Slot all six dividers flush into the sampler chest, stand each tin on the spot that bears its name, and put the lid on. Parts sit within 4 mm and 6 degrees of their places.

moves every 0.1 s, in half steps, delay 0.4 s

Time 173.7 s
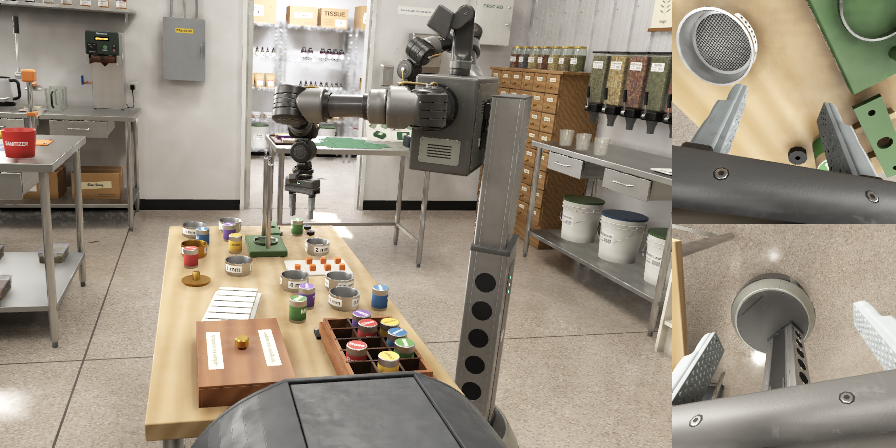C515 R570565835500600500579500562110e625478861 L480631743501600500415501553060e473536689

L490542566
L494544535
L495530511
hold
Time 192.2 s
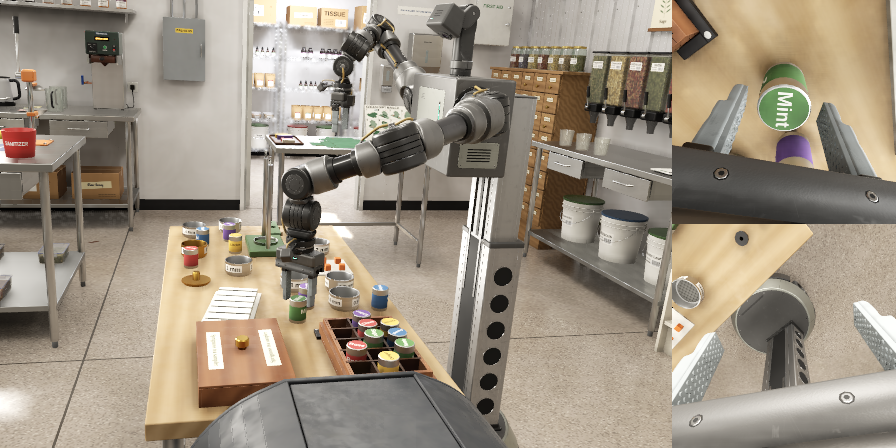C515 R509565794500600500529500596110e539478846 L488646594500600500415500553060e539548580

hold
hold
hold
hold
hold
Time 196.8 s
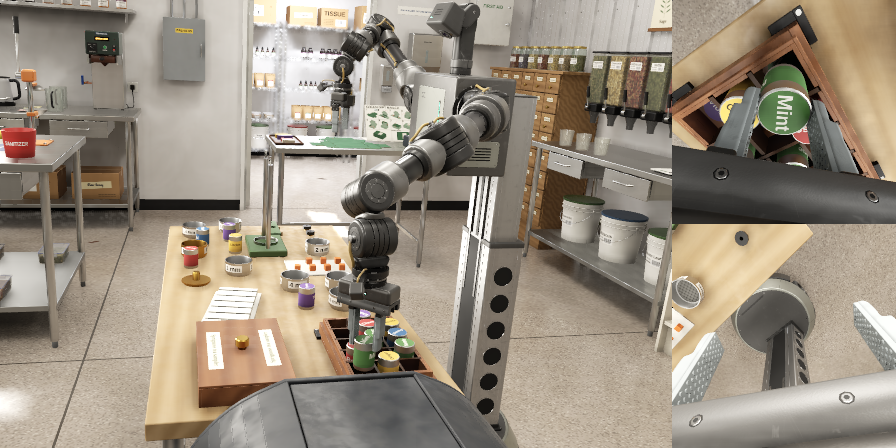C515 R509565794500600500529500596110e539477846 L524637520500600500415500553040e560543565

hold
hold
hold
L500502498
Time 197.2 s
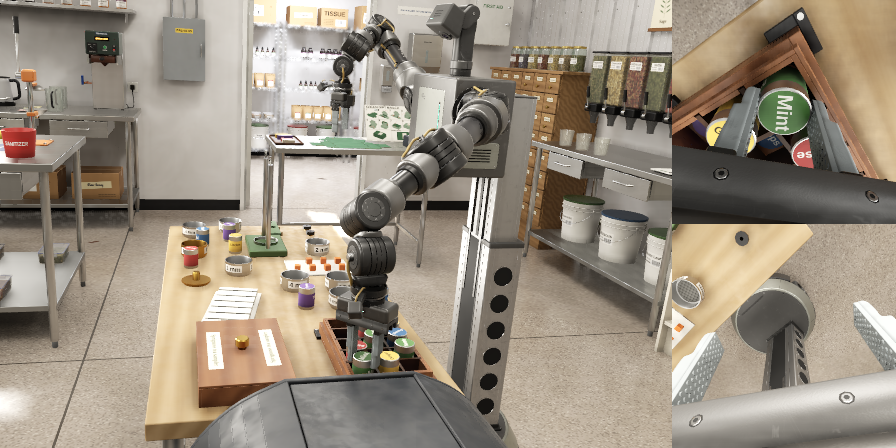C515 R509565794500600500529500596110e539478846 L524645520500600500415500553040e558550568

hold
hold
hold
L500500500
hold
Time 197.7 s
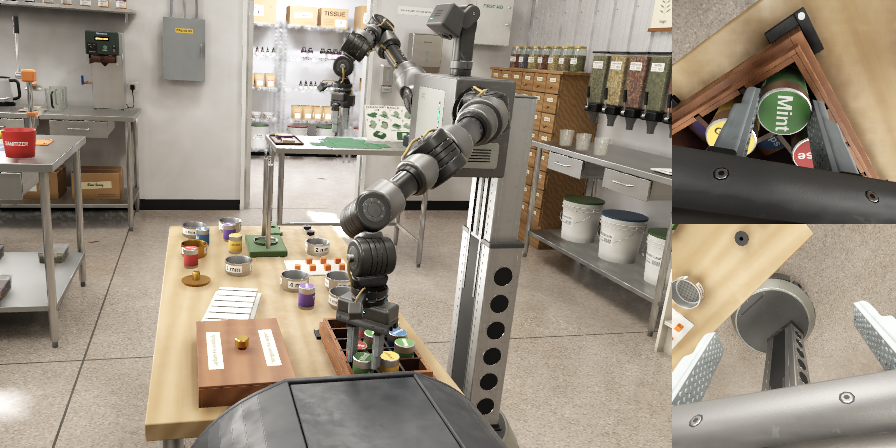C515 R509565794500600500529500596110e539478846 L524645520500600500415500553040e557550568

hold
hold
L500500500500500500516
hold
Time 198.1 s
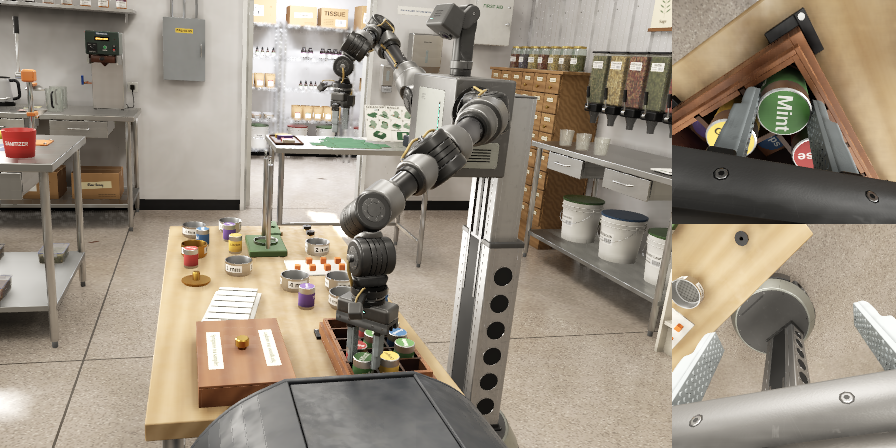C515 R509565794500600500529500596110e539478846 L524645520500600500415500553040e558550568

hold
hold
hold
L500486500
L500466502500500500504
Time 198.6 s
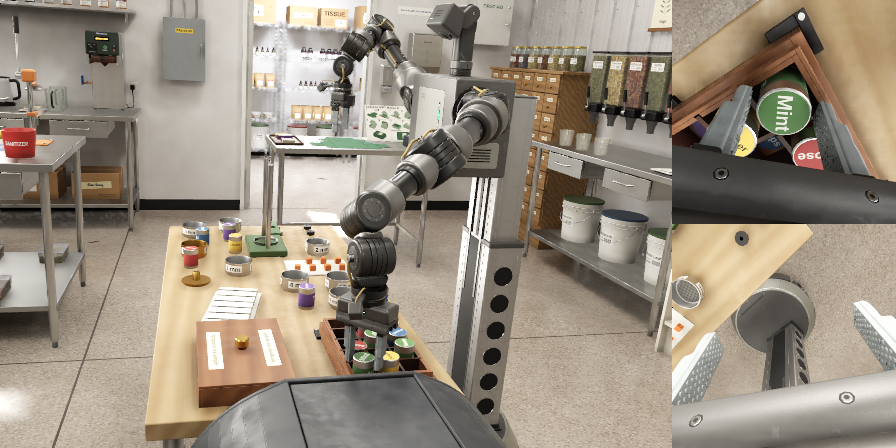C515 R509565794500600500529500596110e539478846 L524645520500600500415500553056e557550568

L504450520
L508440547
L511446575
L516464597
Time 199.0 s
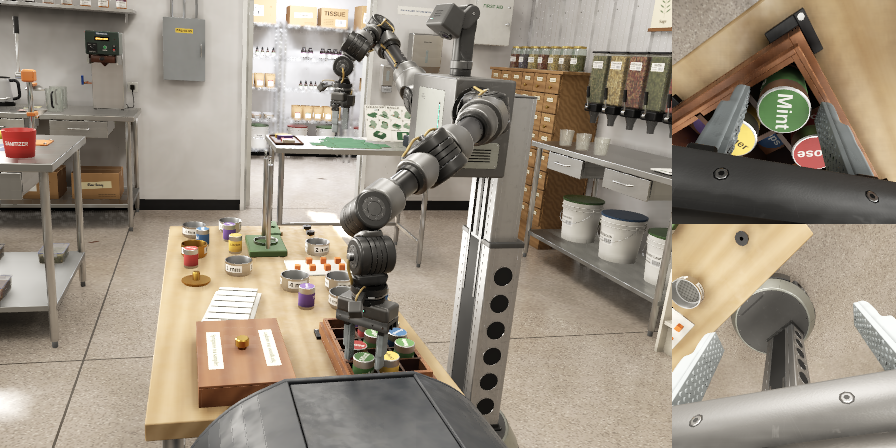C515 R509565794500600500529500596110e539478846 L524643520500600500415500553060e558550568

L518484611
L516496615
L516500613
L518502613502500500500
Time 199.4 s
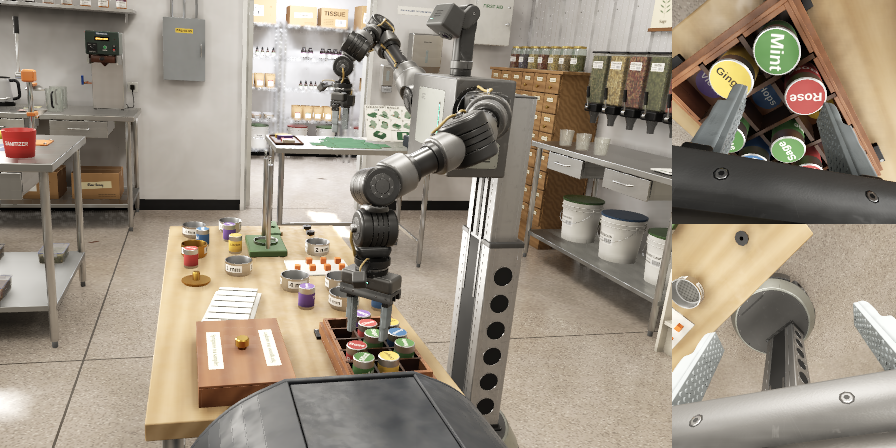C515 R509565794500600500529500596110e539478846 L526632531500600500415500553060e571538560

L518502613
L516502615
L516502615
L516502615
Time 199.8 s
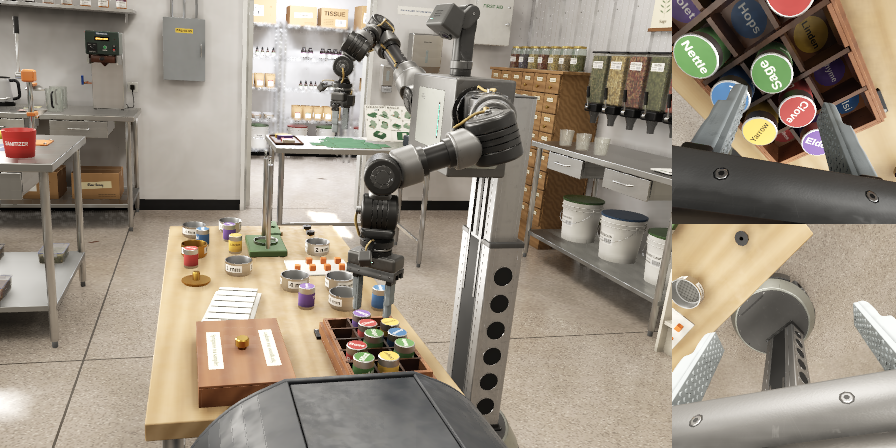C515 R509565794500600500529500596110e539478846 L530631556500600499415500553060e585536556

L518502613e468502506
L518502613
L516502611
L516506611
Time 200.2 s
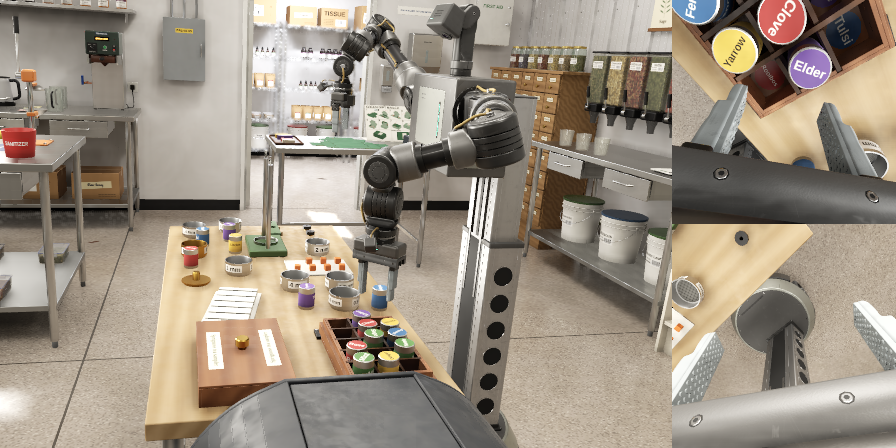C515 R509565794500600500529500596110e539478846 L533631577500600499415500553060e585537557

L515516607
L515528603e414526537
L512540577e428528537
L507544543e457526525
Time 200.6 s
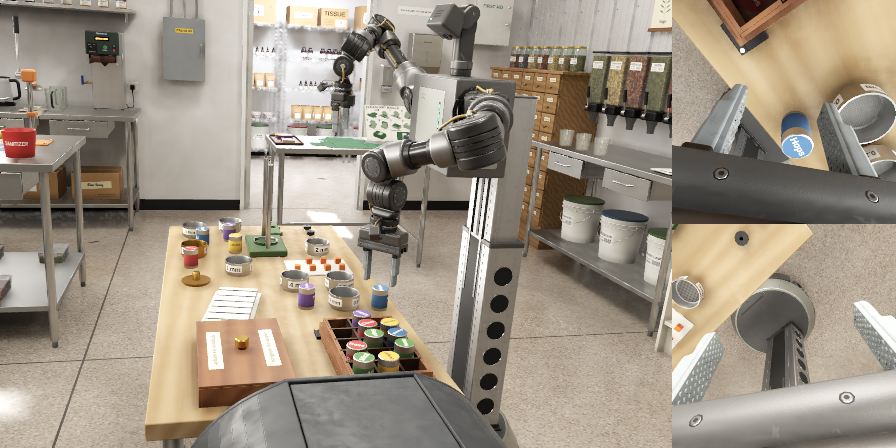C515 R509565794500600500529500596110e539478846 L536631600500600500415500553060e576539559

L504534518
L503516506
hold
L500500500
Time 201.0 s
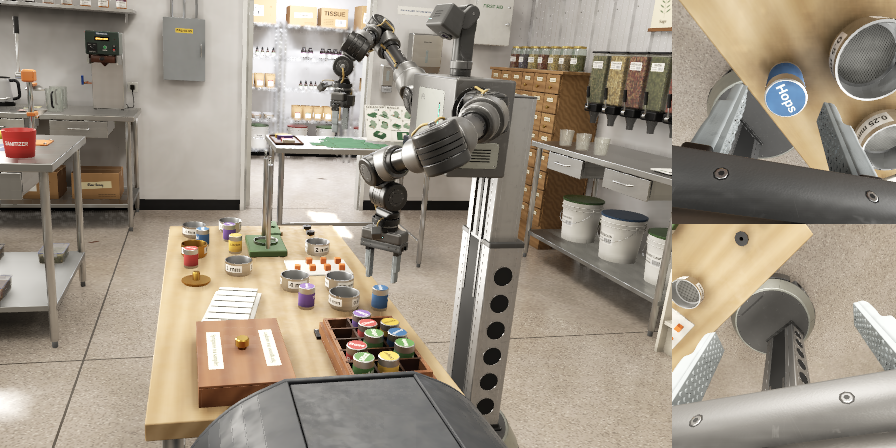C515 R509565794500600500529500596110e539478846 L539638618500600500415500553060e560544566

hold
hold
hold
L500502498
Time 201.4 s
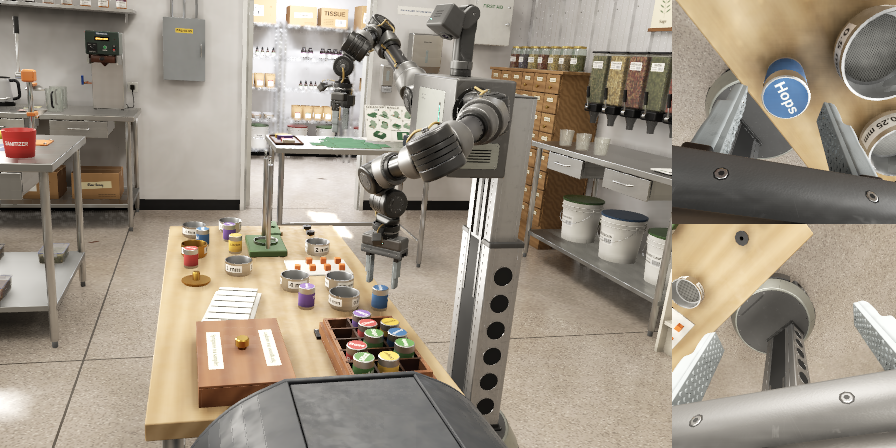C515 R509565793500600500529500596110e539478846 L540641620500600500415500553060e557547567

L498506498
L498508500
L498510500
L500512500
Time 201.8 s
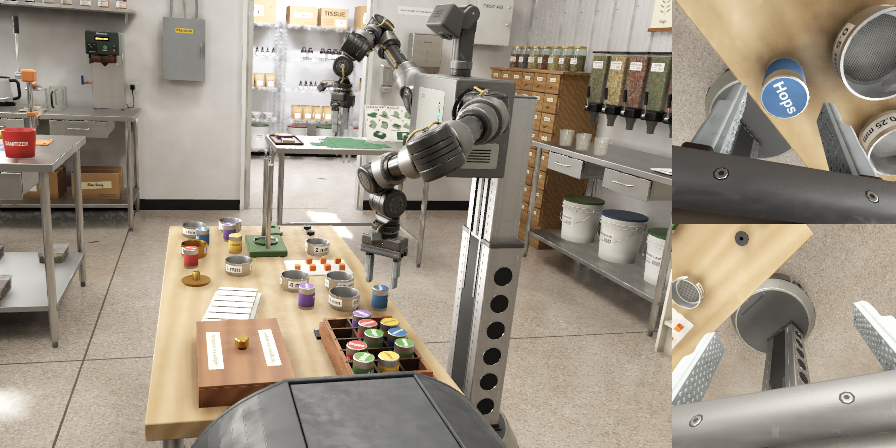C515 R509565794500600500529500596110e539478846 L539641620500600500415500553060e557547567

L500512500
L502510500
L500510500
L500512500
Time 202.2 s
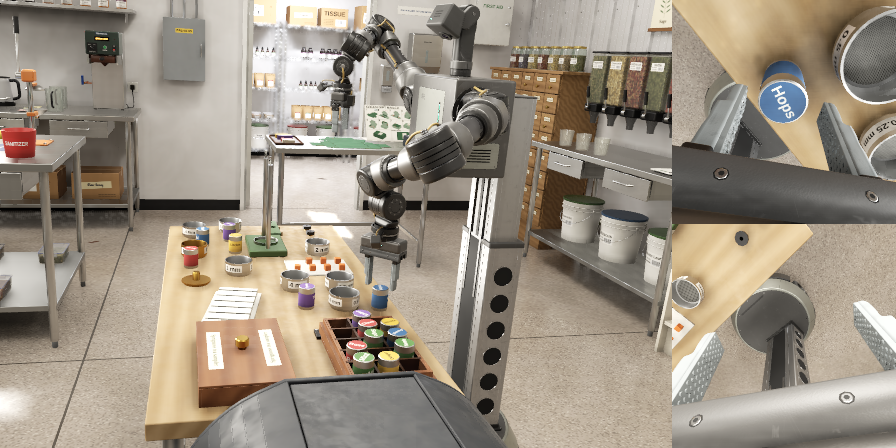C515 R509565794500600500529500596110e539478846 L539643619500600500415500553060e557548568

L500512500
hold
hold
L500500500500500500475
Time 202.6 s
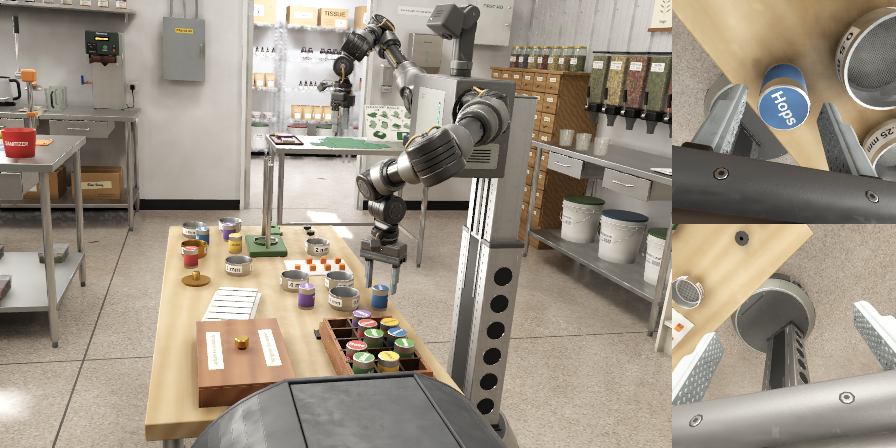C515 R509565794500600500529500596110e539478846 L539645619500600500415500553060e557549568

hold
hold
hold
hold
hold
